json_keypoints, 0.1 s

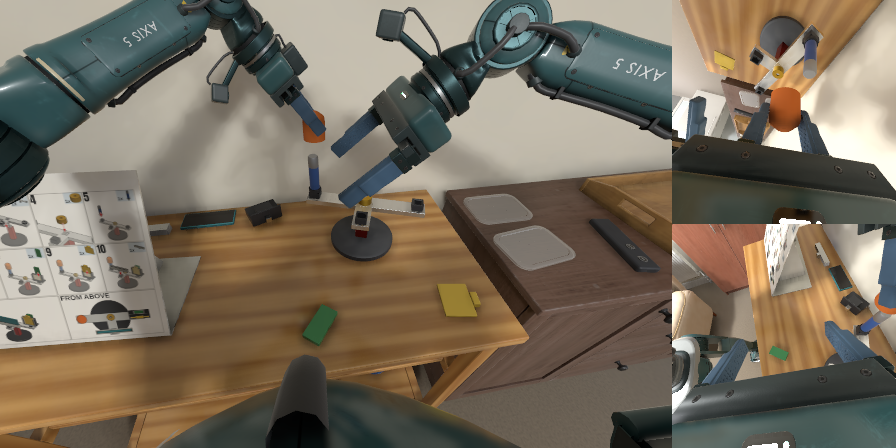R 412 -50 305, 1 74 -67, 100 -1 1, 108. L 578 -16 302, 9 -56 -82, 99 17 0, 40. Base. Head -6 43. Camera 112 -8 488, 73 -7 -68, -10 -100 0
{"right": {"points": [410.6, -139.3, 385.1, 348.0, -49.7, 304.1, 476.2, -50.9, 305.1]}, "left": {"points": [566.4, 51.0, 401.1, 607.0, -11.3, 302.2, 548.1, -21.3, 302.4]}, "base": [0.0, 0.0, 0.000], "head": [-0.099, 0.750]}

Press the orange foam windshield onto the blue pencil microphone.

{"right": {"points": [410.5, -139.2, 385.3, 348.0, -49.5, 304.4, 476.2, -50.8, 305.4]}, "left": {"points": [566.3, 50.8, 401.2, 602.0, -12.2, 302.4, 552.9, -20.6, 302.5]}, "base": [5.7, -17.2, 0.026], "head": [-0.097, 0.750]}
